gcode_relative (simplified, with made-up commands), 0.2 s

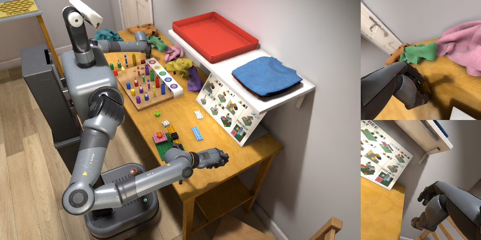R 419 -413 138, 47 -6 -88, 87 -15 47, 44, tips 17 16 124, 26 77 125, 6 77 125, -13 40 67. L 507 665 23, 0 1 -100, -49 -87 -1, 27, tips 17 -26 123, 26 -70 125, 6 -69 124, -13 -41 66. Base. Camera 11 -905 1045, 30 62 -72, 90 -43 1

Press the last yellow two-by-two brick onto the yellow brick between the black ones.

T1 G91 G1 X0.0 Y0.0 Z0.0 A0.0 B0.0 C0.0 S44.8
T2 G91 G1 X1.1 Y-0.5 Z15.0 A0.0 B0.0 C0.0 S11.2
T2 M100 (thumb) 1.0 -9.3 -4.4
T2 M100 (index) -0.9 6.4 -1.1
T2 M100 (middle) 0.0 4.6 -1.3
T2 M100 (ring) -0.1 -0.6 -1.1
